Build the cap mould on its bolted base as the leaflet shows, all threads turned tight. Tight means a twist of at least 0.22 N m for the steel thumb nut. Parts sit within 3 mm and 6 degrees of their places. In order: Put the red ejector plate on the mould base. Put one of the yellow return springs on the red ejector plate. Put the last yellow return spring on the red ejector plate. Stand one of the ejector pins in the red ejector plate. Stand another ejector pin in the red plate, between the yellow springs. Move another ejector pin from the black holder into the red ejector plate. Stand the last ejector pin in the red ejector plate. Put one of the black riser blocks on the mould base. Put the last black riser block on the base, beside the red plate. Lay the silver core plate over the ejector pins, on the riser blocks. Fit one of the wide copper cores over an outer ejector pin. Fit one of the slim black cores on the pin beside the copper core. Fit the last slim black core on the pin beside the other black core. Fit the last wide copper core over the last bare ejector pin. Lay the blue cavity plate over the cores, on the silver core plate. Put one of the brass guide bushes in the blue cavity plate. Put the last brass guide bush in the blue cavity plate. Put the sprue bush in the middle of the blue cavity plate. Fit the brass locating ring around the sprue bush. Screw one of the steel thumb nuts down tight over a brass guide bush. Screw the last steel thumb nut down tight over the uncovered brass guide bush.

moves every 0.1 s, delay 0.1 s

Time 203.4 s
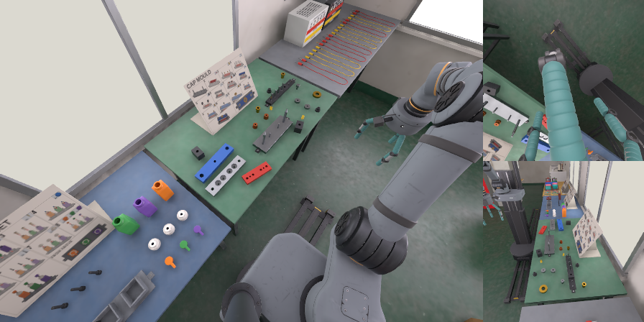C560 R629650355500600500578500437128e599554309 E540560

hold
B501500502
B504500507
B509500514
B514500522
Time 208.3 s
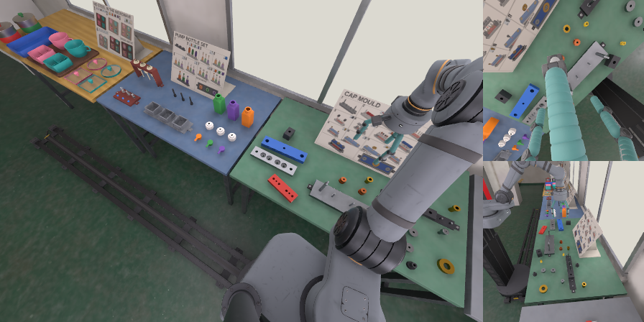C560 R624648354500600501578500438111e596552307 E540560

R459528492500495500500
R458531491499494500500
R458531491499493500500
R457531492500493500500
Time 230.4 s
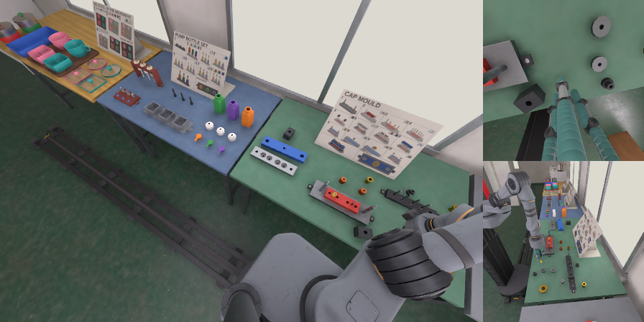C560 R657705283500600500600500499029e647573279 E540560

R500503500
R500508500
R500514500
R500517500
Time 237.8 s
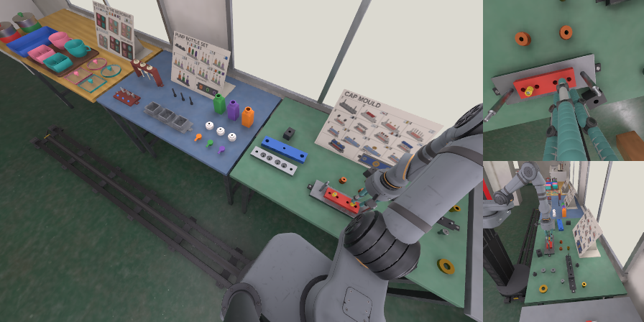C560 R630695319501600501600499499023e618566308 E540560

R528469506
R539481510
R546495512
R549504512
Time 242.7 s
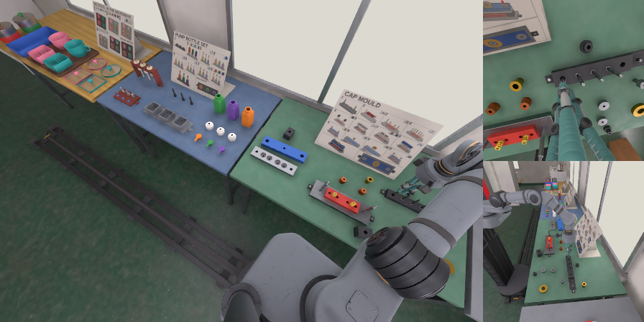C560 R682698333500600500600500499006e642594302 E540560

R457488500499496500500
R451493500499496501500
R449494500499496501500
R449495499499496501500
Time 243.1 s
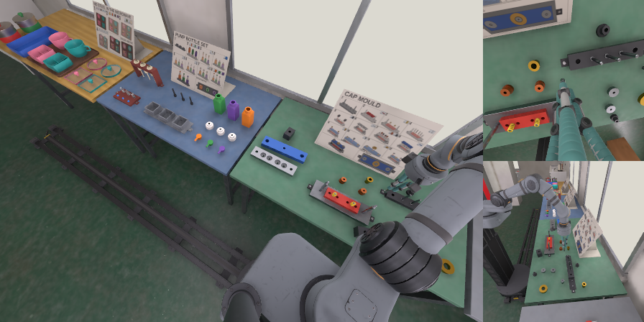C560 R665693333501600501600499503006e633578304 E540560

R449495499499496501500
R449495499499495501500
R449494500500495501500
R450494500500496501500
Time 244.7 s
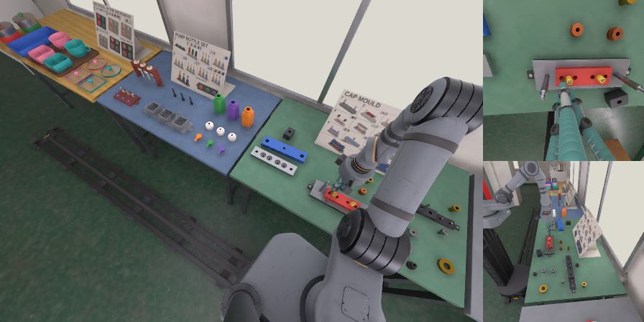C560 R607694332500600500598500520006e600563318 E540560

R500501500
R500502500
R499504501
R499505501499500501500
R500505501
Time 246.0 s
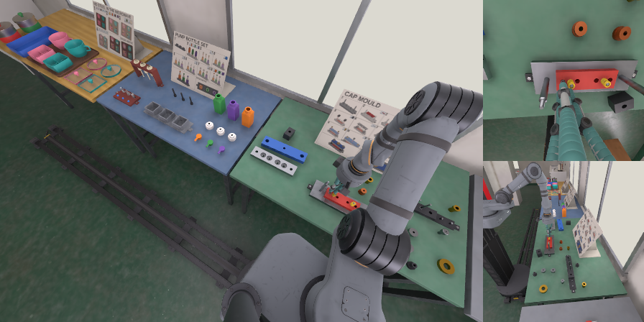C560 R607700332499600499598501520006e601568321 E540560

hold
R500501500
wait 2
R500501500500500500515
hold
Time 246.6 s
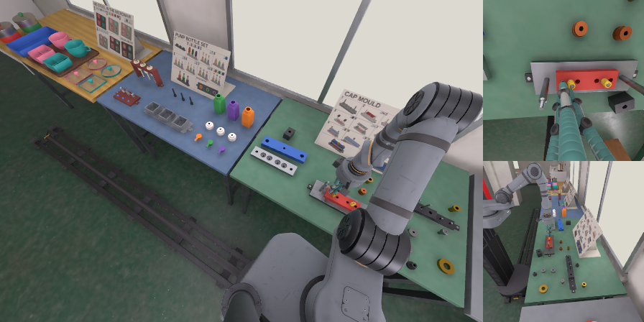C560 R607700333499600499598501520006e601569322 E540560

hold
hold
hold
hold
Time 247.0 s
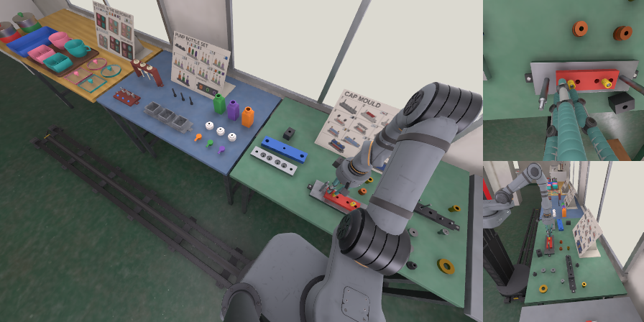C560 R607700332499600499598501520022e601569322 E540560

R500498500
R500494500
R500486500
R501478500
R510476499
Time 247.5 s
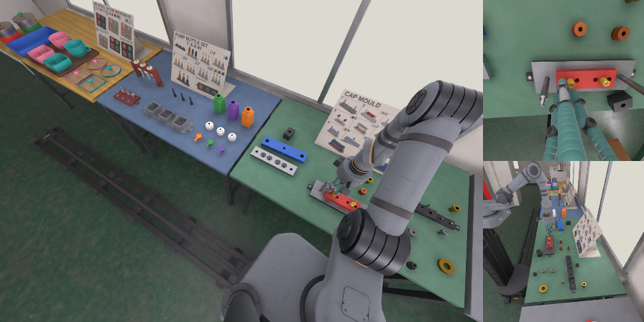C560 R607697333499600499598501520022e600566320 E540560

R527479498500501500500
R543487497
R551495496500502501500
R553501496500502500500
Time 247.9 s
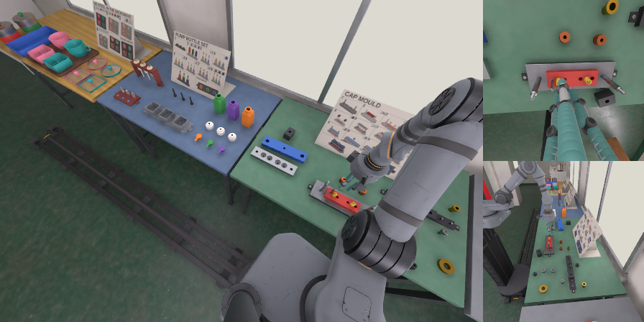C560 R617688332500600499598500519022e606560312 E540560

R553502497500502499500
R553501497500502499500
R554501497500502500500
R554501496501503500500
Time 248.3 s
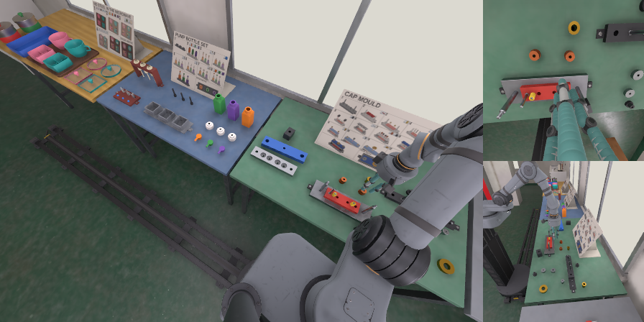C560 R641688331499600499599501516022e620565307 E540560

R554502496501503499500
R553501497
R553501497501502499500
R553501497501502499500
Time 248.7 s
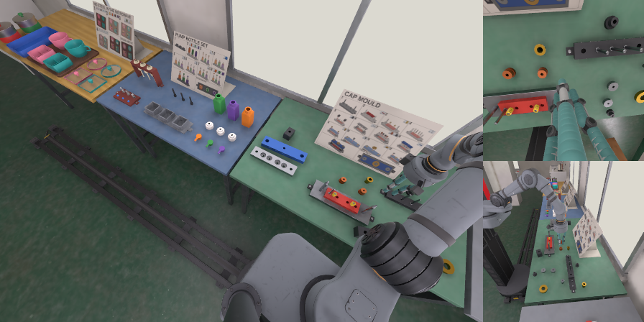C560 R664689329499600499599501513022e633574302 E540560

R552502497501502498500
R544503498
R533504500
R521506501
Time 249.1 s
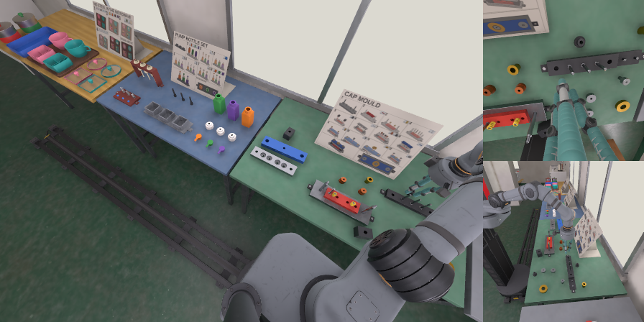C560 R686690328499600500600501510022e644588297 E540560

R511509500500501499500
R505508501
R502504501
hold
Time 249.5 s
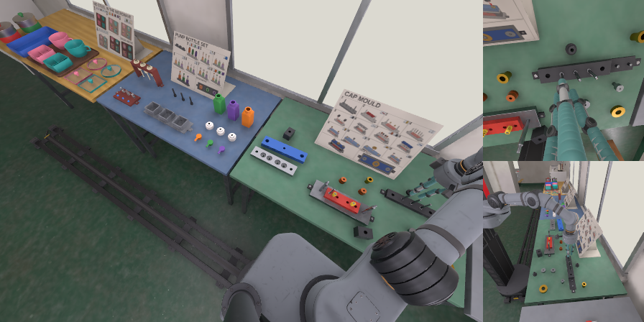C560 R692693328500600499600501509022e647597296 E540560

hold
R500504501
R500509501
R500516501
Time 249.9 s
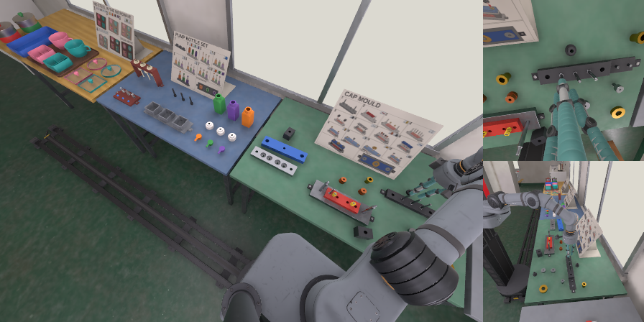C560 R692694328500600500600500509022e647598297 E540560

R500520500
R501518500
R501513500
R500510500
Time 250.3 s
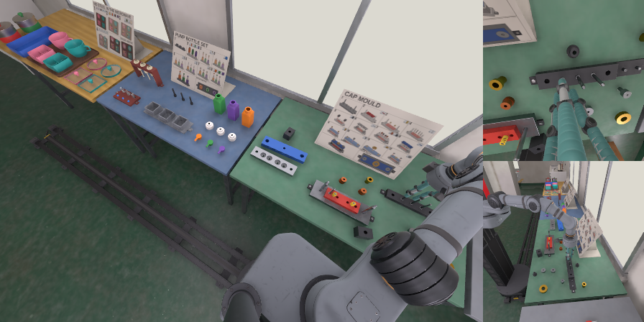C560 R692701328500600499600500509022e648604297 E540560

R501507500
R500504500
hold
hold
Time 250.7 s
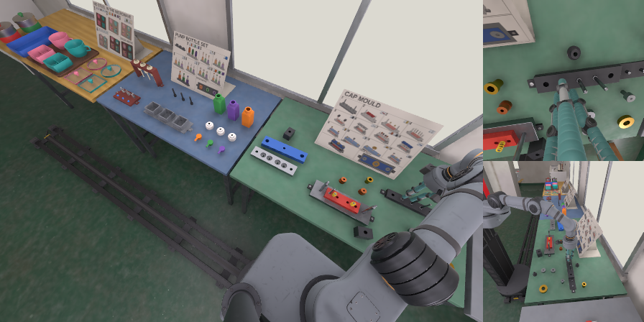C560 R692704328500600500600500509022e648607297 E540560

hold
R501500500500500500485
hold
R500500500
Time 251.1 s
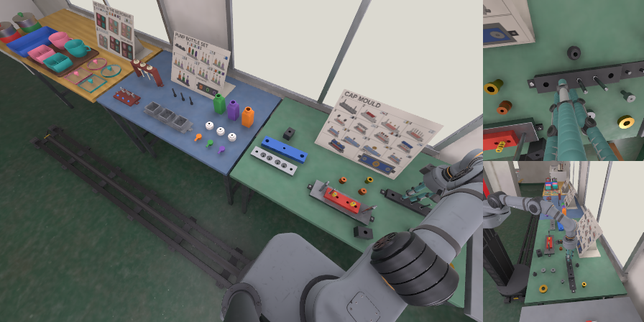C560 R692704328500600500600500509017e648607297 E540560

hold
hold
R500500500500500500497
hold
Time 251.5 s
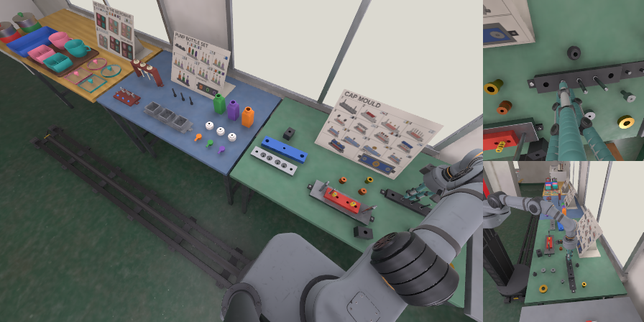C560 R692704328500600500600500509007e648607297 E540560

hold
hold
R500499500
R500497500
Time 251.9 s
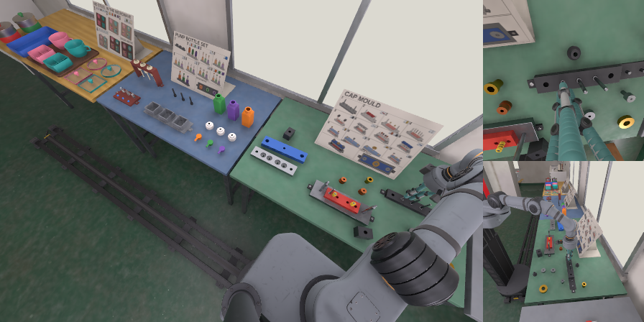C560 R692704328500600500600500509006e648607297 E540560

R500494500
R499490500
R499486500
R493483500
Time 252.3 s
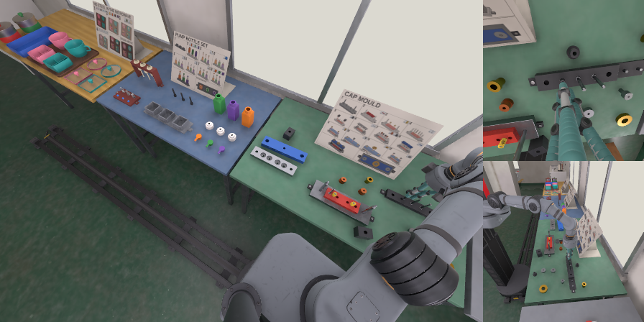C560 R692701328500600500600500509006e648604297 E540560

R483481500
R470484501
R458491500
R451495500
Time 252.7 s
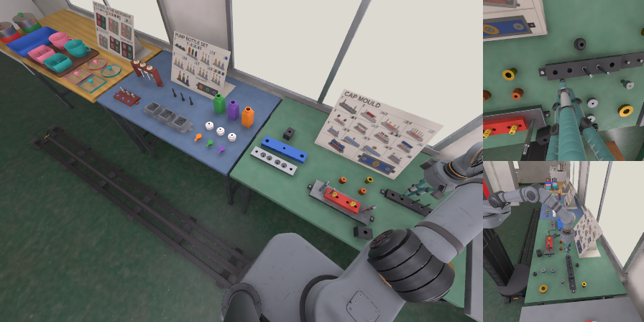C560 R682694328501600500600499509006e644590298 E540560

R449497500
R449497500
R449497499
R449497499e471480512
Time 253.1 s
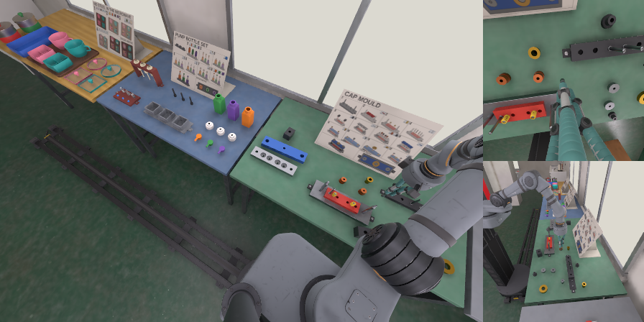C560 R661693328501600501600499509006e633575302 E540560

R449498500
R449498501
R450497500
R451497499
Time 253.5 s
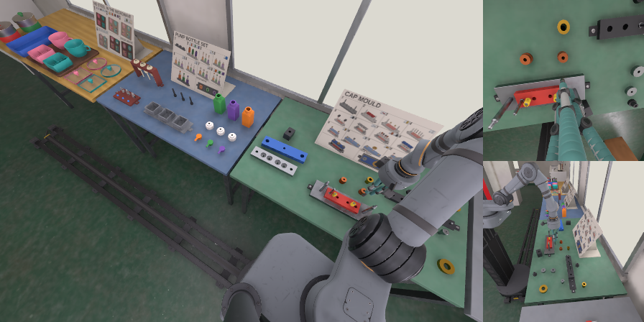C560 R638692328501600500600499509006e621566307 E540560

R452497500
R457499500
R466502500
R478506500
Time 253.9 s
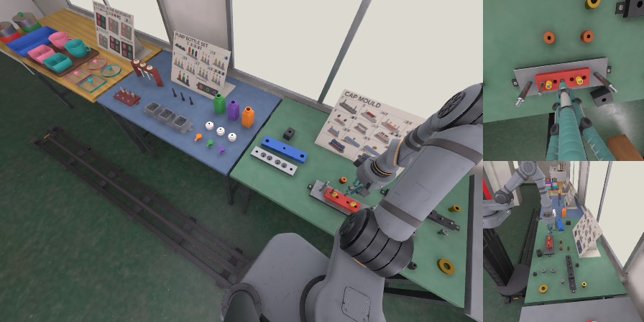C560 R619691328501600500600499509006e608561311 E540560

R490509500
R497508499
hold
hold
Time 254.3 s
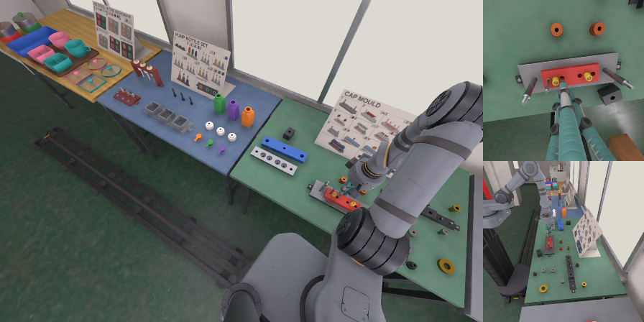C560 R614694328500600500600500509006e605563314 E540560

hold
R500501501
R500503501
R500505500
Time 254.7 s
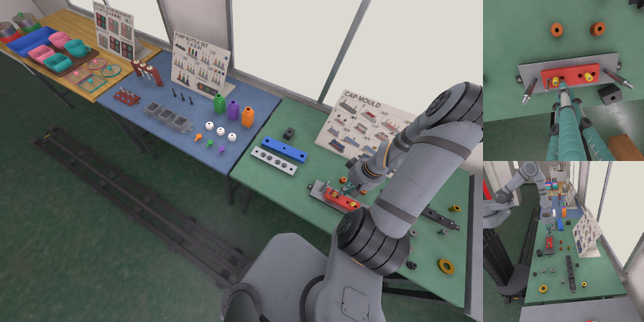C560 R614694328500600500600500509006e606563315 E540560

R500505500499500500500
R500505500
R500505500
R500505500
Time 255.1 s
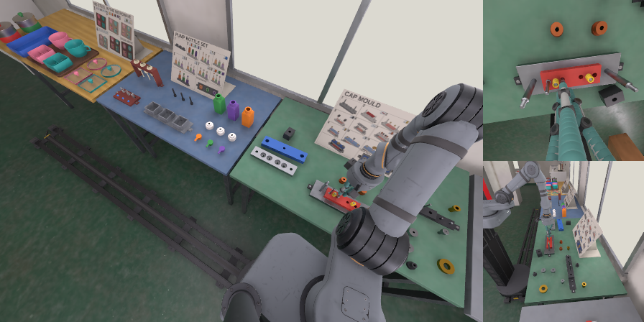C560 R614697328500600499600500509006e606565316 E540560

R500505500
R500506500
R500505500
R500504500
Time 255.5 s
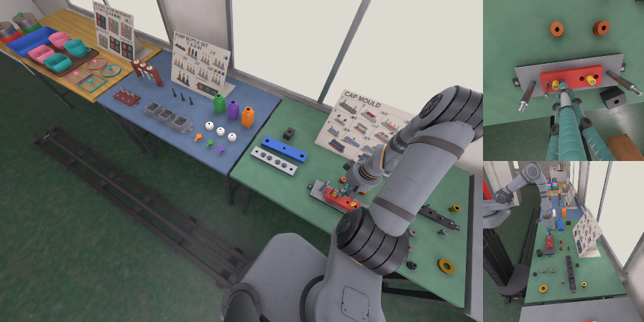C560 R614699328500600499600500509006e607568317 E540560

R500504500
hold
hold
R500502500500500500515
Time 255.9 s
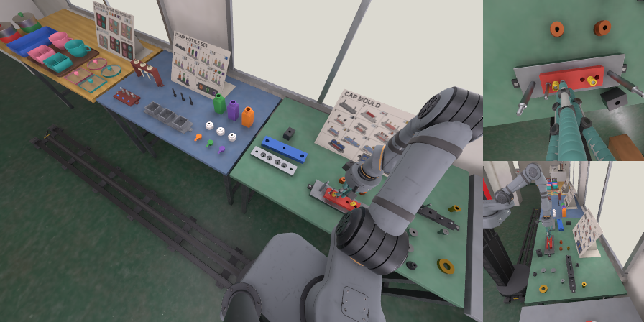C560 R614700328500600499600500509006e607569318 E540560

hold
hold
hold
R500499499
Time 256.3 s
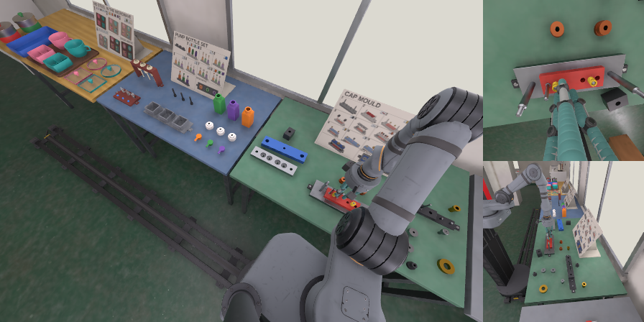C560 R614700328500600499600500509021e607569318 E540560

R500495499
R500490500
R500482500
R504476500
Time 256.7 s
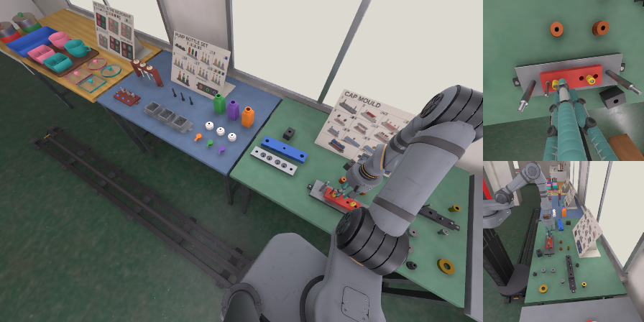C560 R614697328500600499600500509021e607567317 E540560

R519477499
R536483497
R549492496500500500500
R554499496
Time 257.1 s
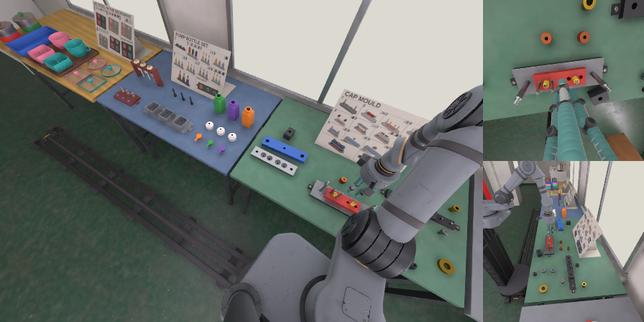C560 R625688327500600499600500509021e609560310 E540560

R554501496501500499500
R553501497
R553501497501500498500
R554501496
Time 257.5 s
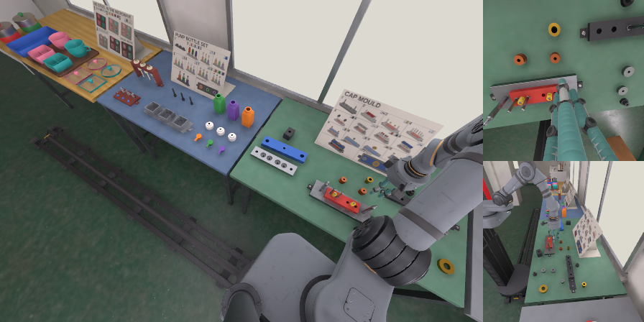C560 R649688326501600500600499509021e623565304 E540560

R554501496501500499500
R554502497501500499500
R554502496502500498500
R554501496
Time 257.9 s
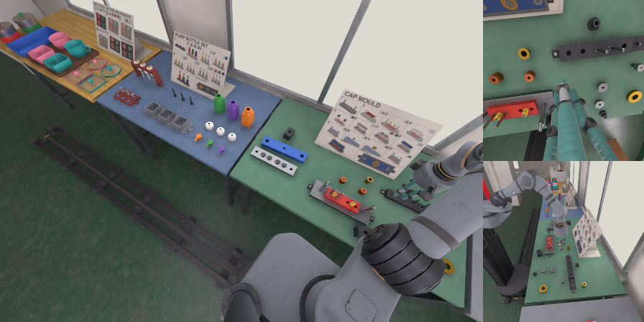C560 R673689324501600501600499509021e636574299 E540560

R553501497501500498500
R549501498501500498500
R540503499
R529505499
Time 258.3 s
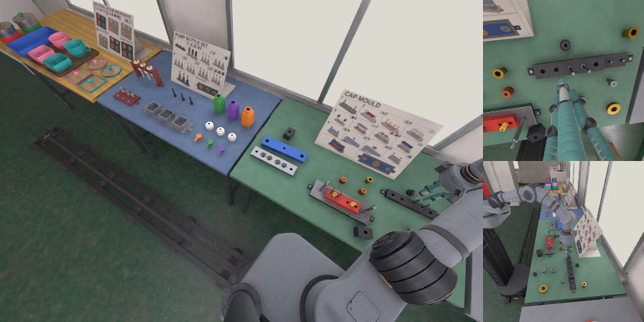C560 R694690323503600501600497509021e647588293 E540560

R516508500
R507510501
hold
R502502501
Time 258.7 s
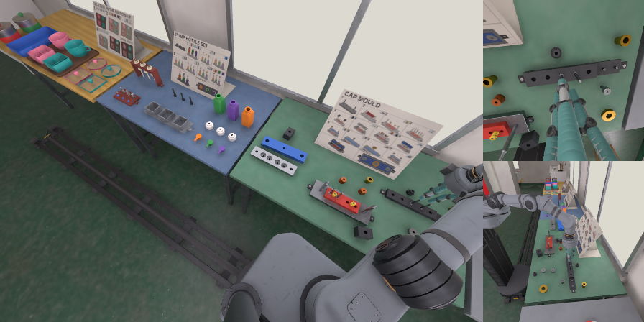C560 R700693323503600502600497509021e651599292 E540560

hold
hold
R500503500
R500508500
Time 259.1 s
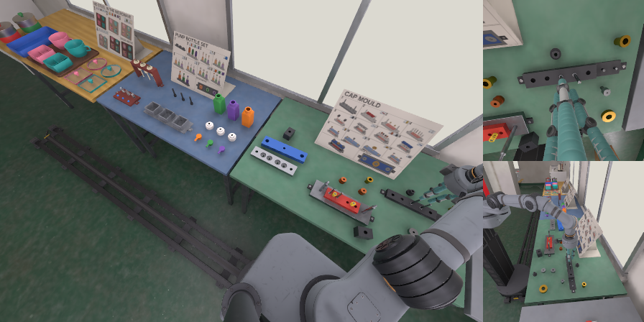C560 R700693323504600502600496509021e651600292 E540560

R500516500
R501520501
R501518501
R501514500
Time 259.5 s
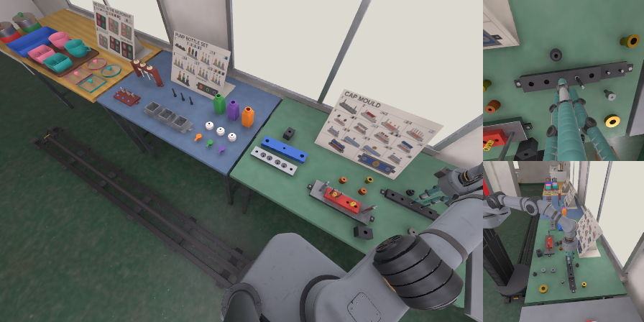C560 R700700323503600502600496509021e651605292 E540560

R500510500
R500507500
hold
hold
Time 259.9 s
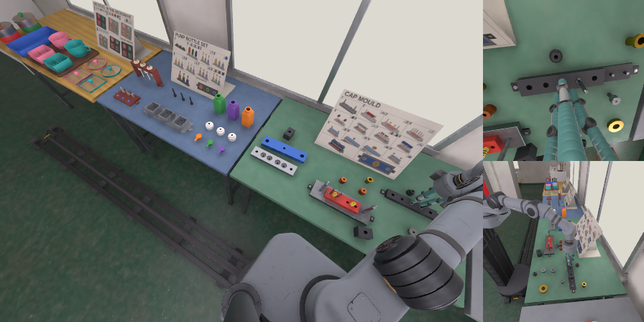C560 R700705323504600502600496509021e651609292 E540560

R500500500
hold
R500500500500500500485
hold
hold
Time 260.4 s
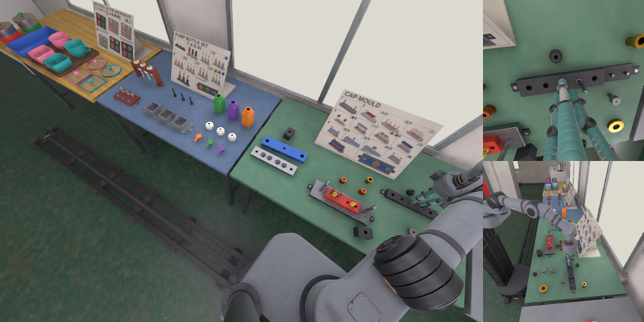C560 R700705323504600502599496509019e651609292 E540560

hold
hold
hold
hold
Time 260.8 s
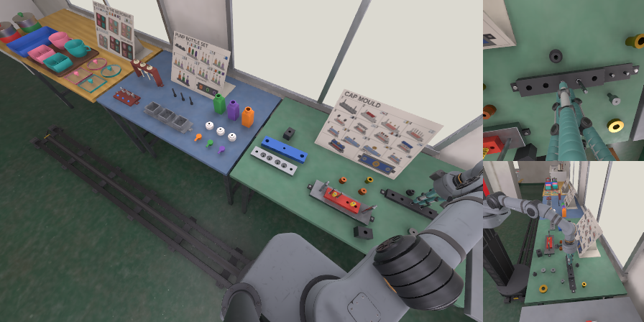C560 R700705323504600502599496509007e651609292 E540560

R500500500501500500497
R500499500
R500496501
R500492501
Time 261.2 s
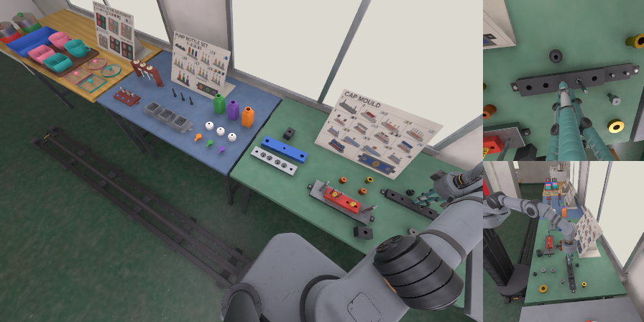C560 R700704323504600503600496509006e651608292 E540560

R500487501
R498484500
R489482500
R477481500499500500500
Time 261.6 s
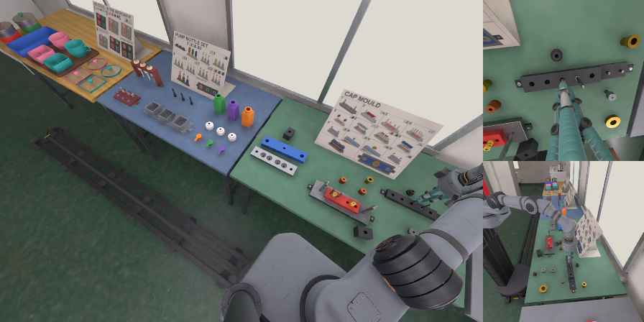C560 R699699323504600503599496509006e651603292 E540560

R463484500
R453491500499500501500
R449494499
R449495498
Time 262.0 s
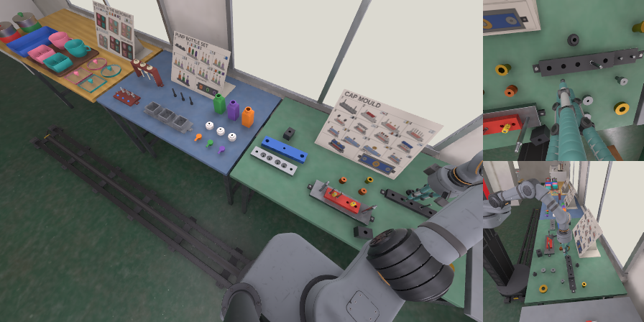C560 R683693323504600503599496509006e644583295 E540560

R449495498498500502500
R448495499
R449495500
R449495499499500502500
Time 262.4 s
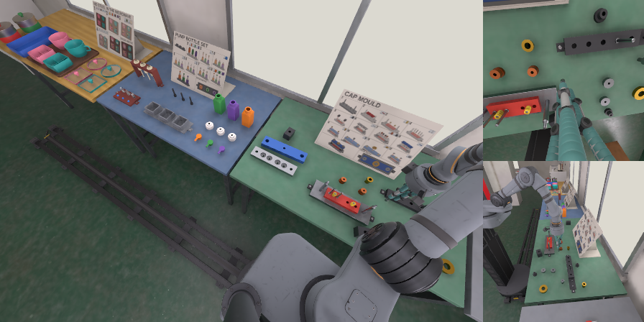C560 R661690322504600502600496509006e633570298 E540560

R449495499499500503500
R450495499
R451496500498500502500
R454498500
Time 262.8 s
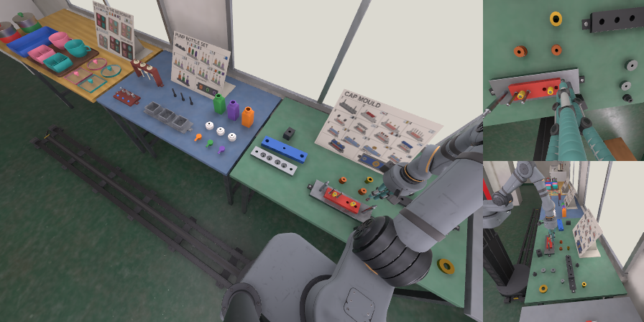C560 R639688322502600501600498509006e621562302 E540560

R465506500
R478514499
R489515499
R497512500
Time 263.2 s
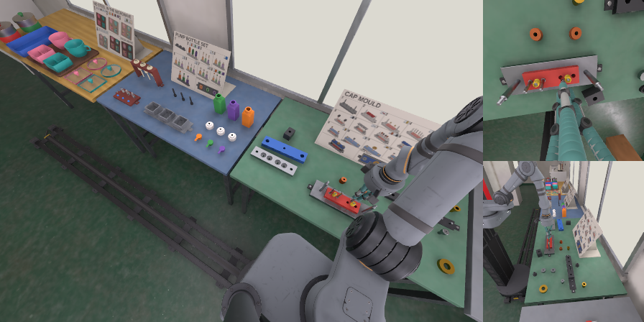C560 R625692322501600500600499509006e614561307 E540560

R499507500
hold
hold
hold
R500501500
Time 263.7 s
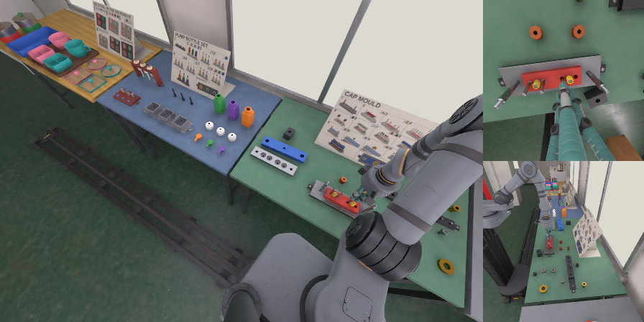C560 R625694322500600500600500509006e614564309 E540560

R500502500
R500504500
R500505500501500500500
R500505500
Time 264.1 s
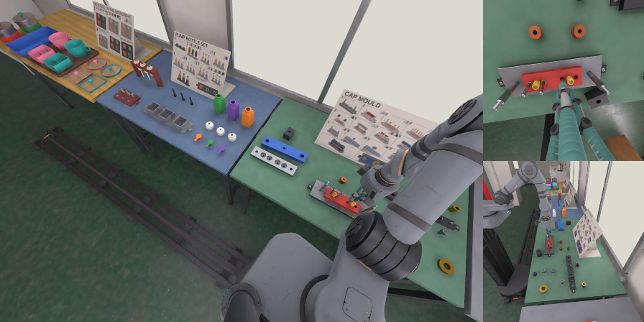C560 R625696322500600500600500509006e615565310 E540560

R500505499
R500505500
R500505500
R500500500
